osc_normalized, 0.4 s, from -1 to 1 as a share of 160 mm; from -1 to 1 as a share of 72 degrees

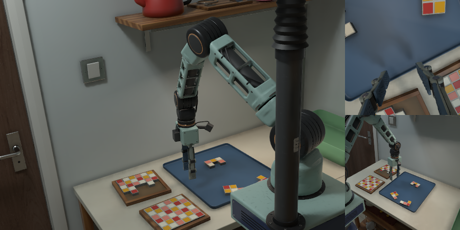R 540 37 70, 1 0 -100, -97 24 -1, 61. Base. Camera -731 742 882, 82 -42 -38, -48 -87 -8

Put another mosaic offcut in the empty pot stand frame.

[-0.435, -0.334, -0.005, 0.001, -0.003, -0.078, 0.11, 0.000, 0.000, 0.000]
